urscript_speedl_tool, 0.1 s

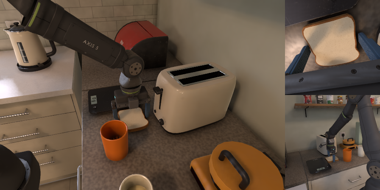R -38 456 476, 0 100 0, 96 0 28, 110. Camera 471, 0 59 80, 100 -1 0

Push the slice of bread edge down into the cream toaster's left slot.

speedl(in_tool([0.002, 0.004, 0.002, 0.00, 0.00, 0.00]), a=5)
rq_move(49)
